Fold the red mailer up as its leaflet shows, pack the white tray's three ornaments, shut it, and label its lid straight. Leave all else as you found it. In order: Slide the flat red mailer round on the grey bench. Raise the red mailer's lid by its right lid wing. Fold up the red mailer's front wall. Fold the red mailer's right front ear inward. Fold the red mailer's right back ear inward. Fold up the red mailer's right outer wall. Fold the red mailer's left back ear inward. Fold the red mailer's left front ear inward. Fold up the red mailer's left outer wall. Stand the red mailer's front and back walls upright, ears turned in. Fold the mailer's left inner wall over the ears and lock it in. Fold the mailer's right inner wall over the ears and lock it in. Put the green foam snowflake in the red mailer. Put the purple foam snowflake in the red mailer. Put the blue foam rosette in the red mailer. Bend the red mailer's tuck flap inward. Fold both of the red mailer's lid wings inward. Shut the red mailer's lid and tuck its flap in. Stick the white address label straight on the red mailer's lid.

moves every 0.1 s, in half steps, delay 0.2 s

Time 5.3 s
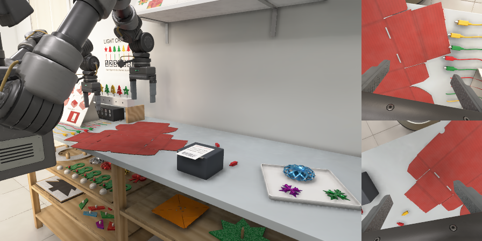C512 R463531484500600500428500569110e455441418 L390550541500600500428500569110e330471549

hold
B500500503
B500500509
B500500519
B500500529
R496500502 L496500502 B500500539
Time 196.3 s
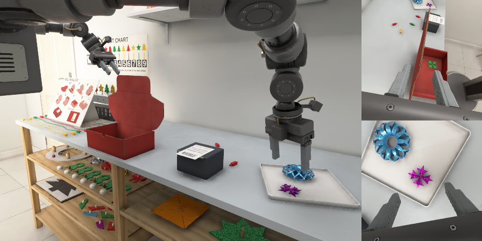C512 R575562402518598511551500414073e530468348 L423506527561564453439499421040e330454518

R512556512492480511500
R507564505496486506500
R504558500
R502544499500498500500
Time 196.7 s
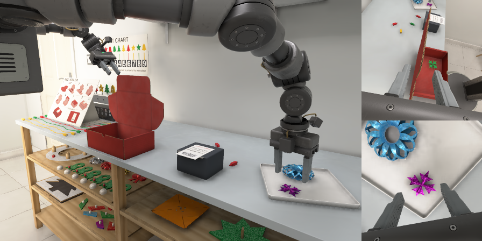C512 R578574405507600506564500423066e530474366 L424506527560564453439499421040e330454518

R500524500
hold
hold
hold
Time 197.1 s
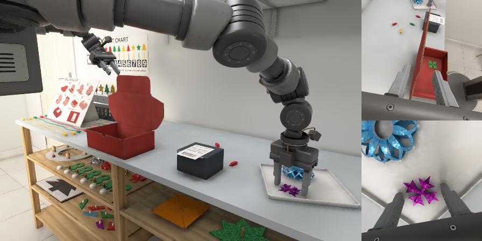C512 R579582405506600506566500425066e528482371 L424506527560564453439499421040e330454518

hold
hold
R500506500
R500510500498498501497
hold
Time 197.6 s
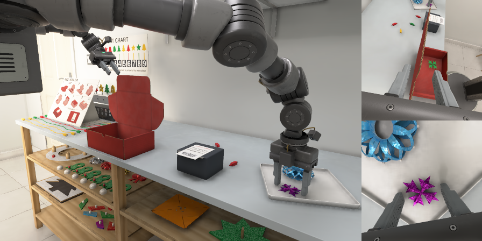C512 R579582405507600506566500425066e528481371 L424506527560564453439499421040e330454518

R500502500
R500504500500500500497
hold
R499502498499500498497
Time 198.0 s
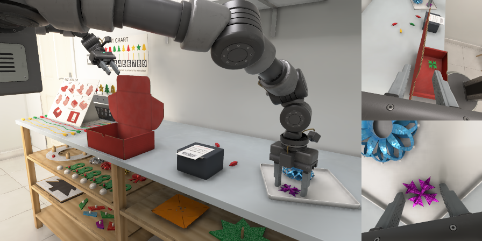C512 R579583405506600505566500425063e527483373 L423506527561564453439499421040e330454518

hold
R500504500500500500497
hold
R500504500500500500497
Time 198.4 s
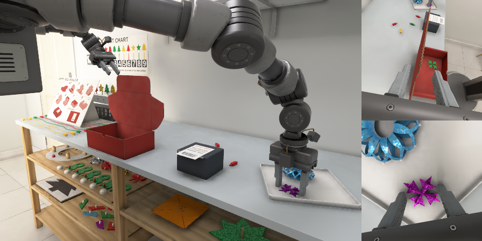C512 R579583405507600505566499425057e528482372 L423506527561564453439499421040e330454518

hold
hold
hold
hold
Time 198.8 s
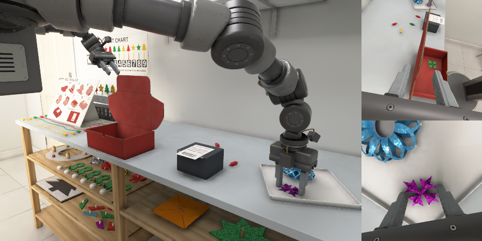C512 R578583405506600505566500425054e528483372 L423506527561564453439499421040e330454518

R500500500
R497480499
R491458500
R470442508502498499497e515444457
R444438514500496500500
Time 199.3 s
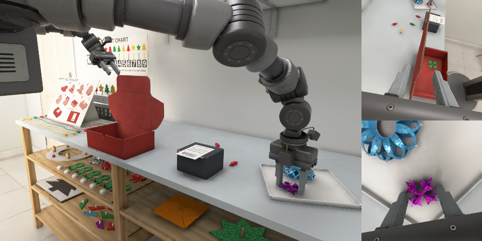C512 R578580405506600505566500425052e528481371 L424506527560564453439499421040e330454518

R423442520500494500500
R410444526500492500497
R405448529500492500500
R401450531500492500500
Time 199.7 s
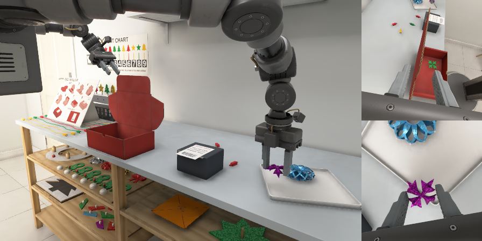C512 R566568408507600506569500427048e530470361 L423506527560564453439499421040e330454518

R400460536500490500500
R399470543501490502500
R397484549501490502500e500488531
R399492552502490499500e498490546 Le500500500
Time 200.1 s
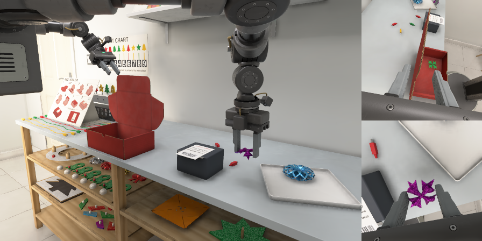C512 R546559415508599507573499432048e530465356 L423506527560564453439499421040e330454518

R400498556502488499500e495498558
R400500556501488502500e494500565
R399498557501490502500
R398498555502490499500
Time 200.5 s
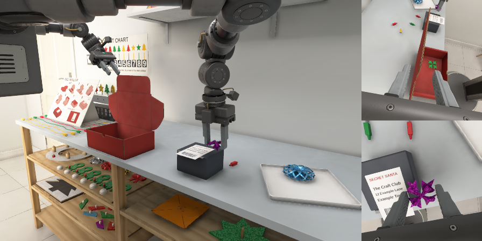C512 R525557426508599509578499438048e530463364 L423506527561564453439499421040e330455518

R400502551502490499500
R402498555502488499500e474500588
R401500558502488499500e468500594
R400500560502488499500e461498597 Le500502500
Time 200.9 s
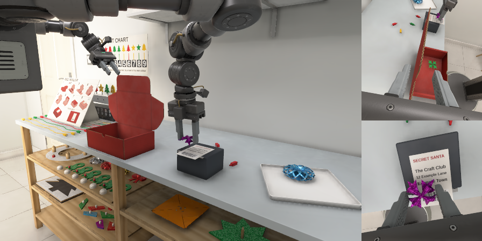C512 R506557436508599510582499443048e527464381 L423506527560564453439499421040e330454518

R402500559501488502500
R406498562501488502500
R407500564502488499500
R407500566502488499500
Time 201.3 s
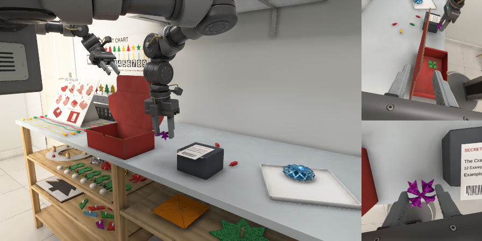C512 R484557450507599512587500451048e519464401 L423506527561564453439499421040e330454518

R407500568502488499500
R407500570503488501500e424500582
R408500567503488501500
R410500567502488499500
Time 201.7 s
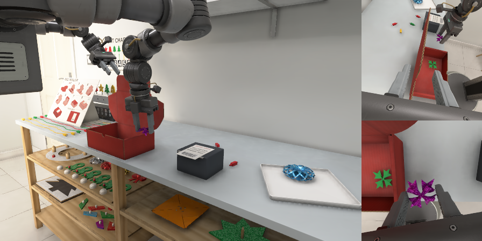C512 R464557465506599513591500459048e506465420 L424506527560564453439499421040e330454518

R408500567502488499500
R407500568502488499500
R408500567503488501500
R408500567503488501500
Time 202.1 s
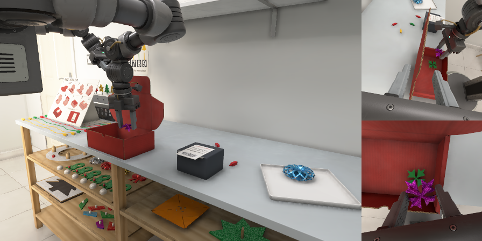C512 R445557479505599515594500467048e489466435 L424506527560564453439499421040e330455518

R410504567502488499500
R413516563502488499500
R438546546502492499500
R462576528503494501497
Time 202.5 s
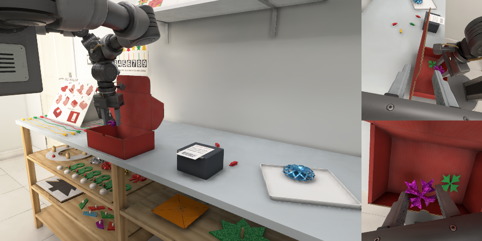C512 R426558493504599515597500475048e469467445 L424506527560564453439499421040e330455518

R485594510
R496596500
R504574498
R504546498
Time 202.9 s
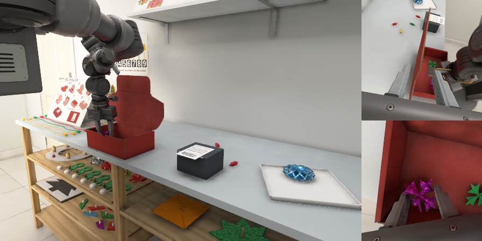C512 R419574498503599516598500479044e456478448 L423506527561564453439499421040e330455518

R502522499
hold
hold
hold
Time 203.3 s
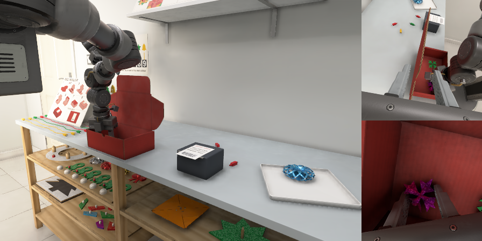C512 R419582498503599517598500479044e454485448 L423506527561564453439499421040e330455518

hold
R499500498499500498515
Re494492501
R500500500500500500500
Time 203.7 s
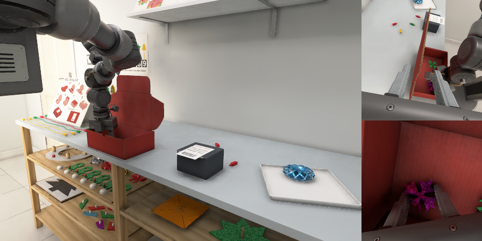C512 R419582498503599517598500479044e454485448 L423506527560564453439499421040e330455518

hold
R502492499
R502454499500502500500
R502414499502502499500
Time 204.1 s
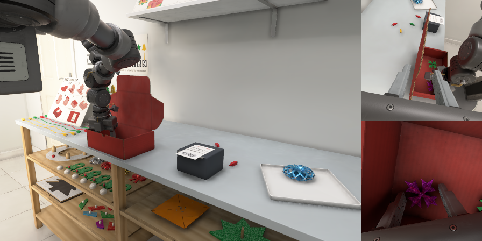C512 R419582498504599517598500479059e453485448 L423506527560564453439499421040e330454518

R502392499502502499500
R508394494502502499531
R535420476502506499500
R565452455502510499500
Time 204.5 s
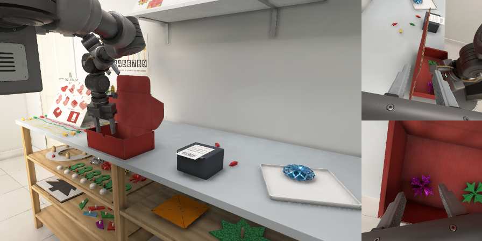C512 R419565498504598518597500478059e457475448 L423506527561564453439499421040e330454518

R584480441502512499500
R591492435502512499500e596486459 Le498500501
R593498434502510499500e592486455
R593498434502510499500e591488449
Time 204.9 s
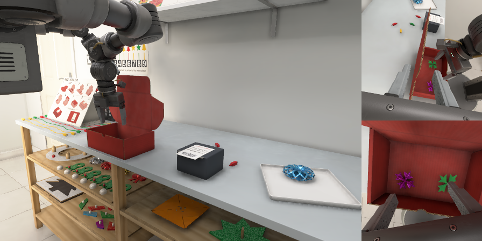C512 R433556489506598520596500471090e472466444 L423506527561564453439499421040e330454518

R590498433502512499500e588496443
R592498433502512499500
R592498433502512499500
R591498435502512499500
